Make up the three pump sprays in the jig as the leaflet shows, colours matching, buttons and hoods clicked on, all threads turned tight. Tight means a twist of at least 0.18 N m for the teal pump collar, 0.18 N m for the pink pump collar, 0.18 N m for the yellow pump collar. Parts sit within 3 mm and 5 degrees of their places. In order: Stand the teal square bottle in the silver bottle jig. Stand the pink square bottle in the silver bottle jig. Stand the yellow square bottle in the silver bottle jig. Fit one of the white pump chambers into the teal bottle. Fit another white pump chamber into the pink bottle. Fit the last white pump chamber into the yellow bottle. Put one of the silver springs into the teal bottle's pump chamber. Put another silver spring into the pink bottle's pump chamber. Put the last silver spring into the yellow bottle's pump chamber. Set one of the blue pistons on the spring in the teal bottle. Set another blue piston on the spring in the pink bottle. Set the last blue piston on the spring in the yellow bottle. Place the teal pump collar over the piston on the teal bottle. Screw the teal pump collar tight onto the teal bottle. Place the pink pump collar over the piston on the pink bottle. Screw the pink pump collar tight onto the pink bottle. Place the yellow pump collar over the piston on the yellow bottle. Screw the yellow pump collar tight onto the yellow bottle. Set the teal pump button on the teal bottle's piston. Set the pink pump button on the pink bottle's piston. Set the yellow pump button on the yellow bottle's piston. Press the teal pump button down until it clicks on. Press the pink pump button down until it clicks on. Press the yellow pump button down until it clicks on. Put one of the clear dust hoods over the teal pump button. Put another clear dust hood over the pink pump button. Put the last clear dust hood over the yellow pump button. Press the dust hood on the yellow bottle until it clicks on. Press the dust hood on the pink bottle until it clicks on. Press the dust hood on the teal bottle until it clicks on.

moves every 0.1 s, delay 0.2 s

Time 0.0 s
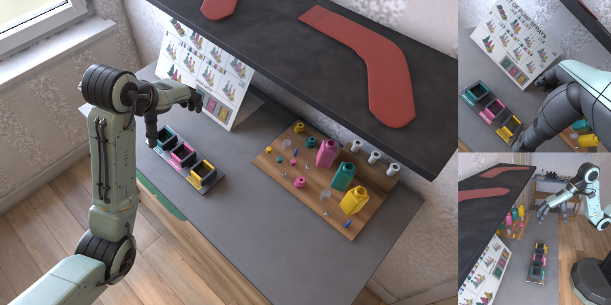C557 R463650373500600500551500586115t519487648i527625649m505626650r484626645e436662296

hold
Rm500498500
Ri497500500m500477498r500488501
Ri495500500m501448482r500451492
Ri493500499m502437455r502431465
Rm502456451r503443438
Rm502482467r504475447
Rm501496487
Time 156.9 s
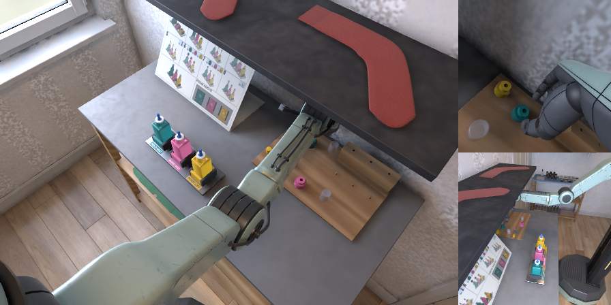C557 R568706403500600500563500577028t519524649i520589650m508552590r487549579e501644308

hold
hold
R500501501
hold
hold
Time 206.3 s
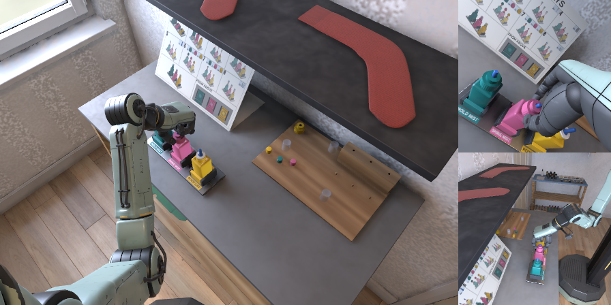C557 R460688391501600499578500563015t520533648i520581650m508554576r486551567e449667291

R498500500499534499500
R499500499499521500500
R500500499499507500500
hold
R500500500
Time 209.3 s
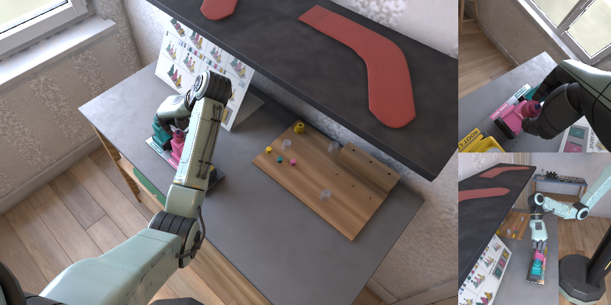C557 R460688392500600500410500544022t520527648i520585650m508552589r487548579e470659304

hold
R500500500500498500500t500502500i500498500
R500500500500496500500t500504500i500496500
R500500500500497500500
R500500500500498500500t499503500i500496500
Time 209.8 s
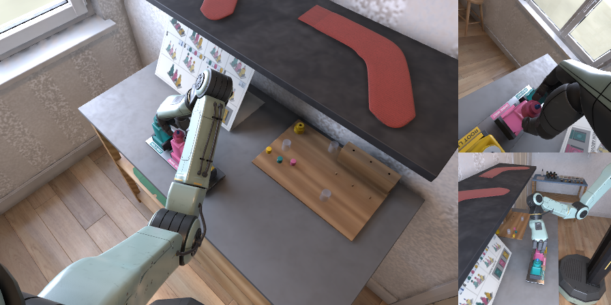C557 R460688391500600500409500541020t520529648i520584650m508552589r487548579e470658305

R500500500500500500500t499503500i500496500
R500500500500502500500t500498500i499500500
R500500500500503500500t501504499i501495499m500500499r500500499
R500500500500506500500t501510498i501490498m500500496r500500497
R500500500500516500500t501514497i502486496r500500496
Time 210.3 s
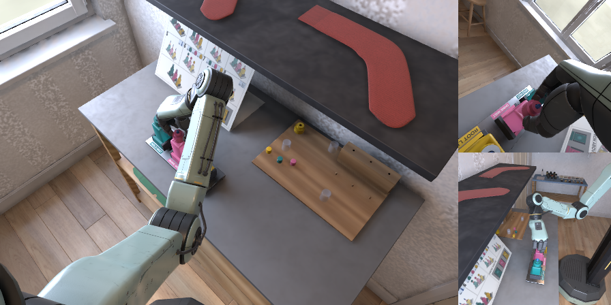C557 R460688391500600500409500542017t520530648i520581650m508552589r487548579e470658305

R500500499500528500500m500500496r500500496
R500500499500535499500t501515497i502486497m500500496r500500497
R500500499500538499500m500500496r500500497
R500500500500539500500t502515497m500500496r500501497
R500500500501539500500i502486496m500500496r500501497
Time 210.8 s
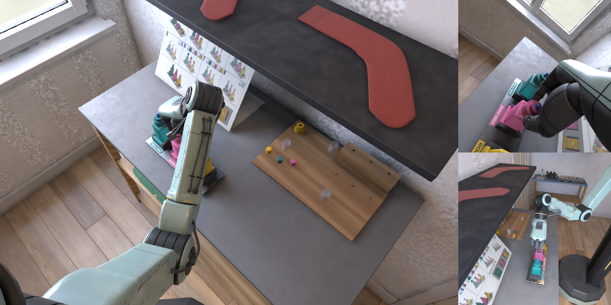C557 R460688391500600499442501582015t519532648i520580650m508552582r487548573e465666293

R500500500501538499500m500500496r500501497
R500500499500537499500
R500500500500537499500m500501498r500501498
R500501500500537499500
R500501500500537499500m500501499r500501498
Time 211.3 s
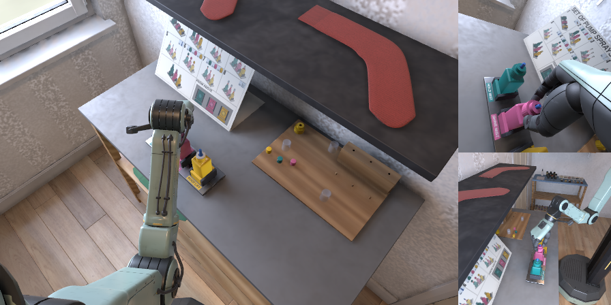C557 R460688391499600500511500599015t519532649i520579650m508553577r487550569e457670285

R500500500500538500500
R500500500500538500500
R500501499499539499500
R500501499499541499500
R500501500499540499500
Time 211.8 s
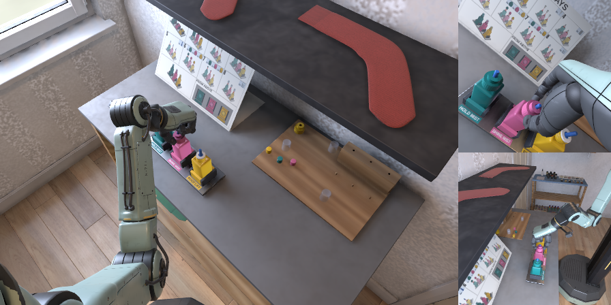C557 R461688391499600501574500567015t519532649i520579650m508554576r487551567e450668290

R500500500499536500500
R499500500499526500500
R500500499499512499500
R500500499
hold
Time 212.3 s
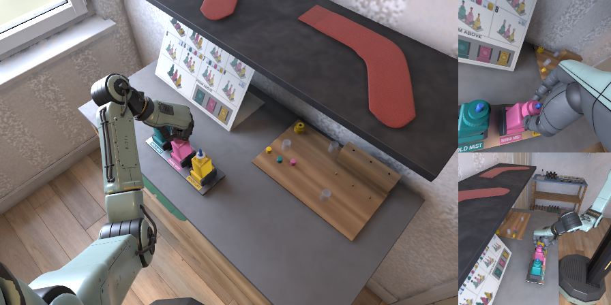C557 R461688391500600501598500518015t519532649i520579650m508554576r487551567e445661301

hold
hold
R500500500500498500500t502507498i501493498
R500500500500494500500t499500500i500500501
R500500500500486500500t500499500i500501500
R500500500500477501500
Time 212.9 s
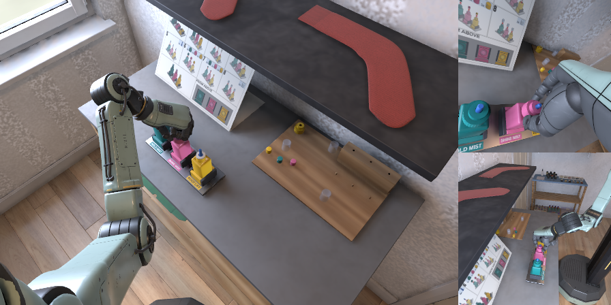C557 R460688391500600500598500520016t519532649i520580650m508554576r487551567e445661301

R500501500500467501500t500499500i500500499
R501500500500461500500i500501500
R501499500500460500500t499496500i499503500
R500499500501461500500i499504500
R500500500501461500500t500497500i500502500m500499503r500499503
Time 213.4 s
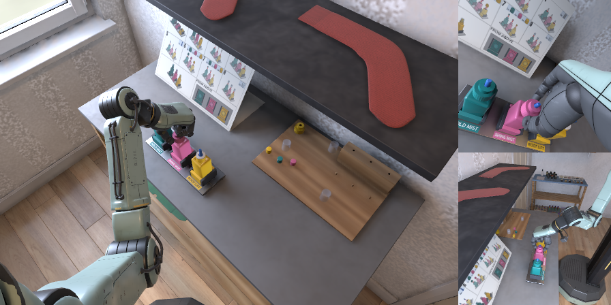C557 R460688391500600499577501564019t520530649i520582650m508554576r487551567e450667291

R500500500500462501500t500499500i500501500m500499507r500499506
R500500501500463501500m500500507r500497508
R500500501501462501500m500500507r500499507
R500500500501462501500m500500506r500500506
R500499500500463501500m500499504
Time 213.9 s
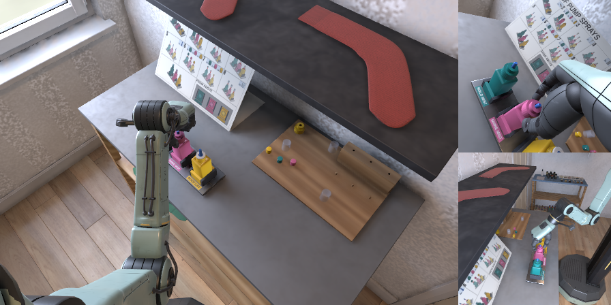C557 R460688391501600499508501600024t519526649i520585650m508553583r487548575e458670285

R500500500500462501500m500500503r500500502
R500500501500461501500
R500500500499460501500
R500499500499461501500m499500501
R500499500499465501500
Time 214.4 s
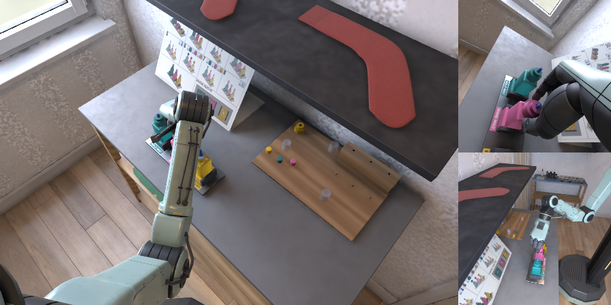C557 R460689391501600500445500584024t519526649i520586650m508552589r487549579e464666292

R500499500500474500500
R501499500500488500500
hold
hold
hold
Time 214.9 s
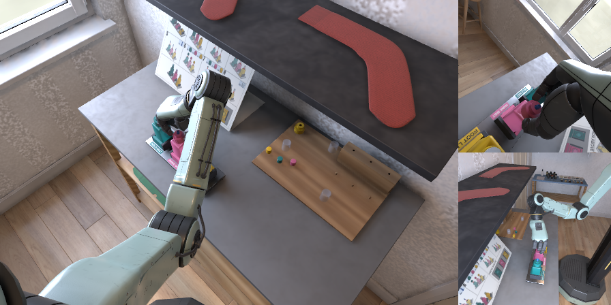C557 R460688391500600500410500544024t519526649i520586650m508552589r487548579e470659304

R500500500500498500500t500504500i500497500
R500500500500496500500t500505500i500495500
R500500500500496500500t500505500i500495500
Rt500504500i500495500
R500499500500501500500t500501500i500498500
